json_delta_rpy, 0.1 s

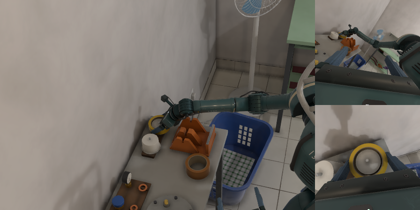R 640 -458 44, 63 -26 -73, -40 -92 -1, 100. L 343 106 292, 7 -100 -7, -94 -9 32, 110. Base. Camera 461 837 1408, 10 -72 -69, -99 -5 -9

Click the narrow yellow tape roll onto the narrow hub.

{"right": {"position": {"x": 0.0, "y": 0.0, "z": -5.8}, "grip": 0.78}}
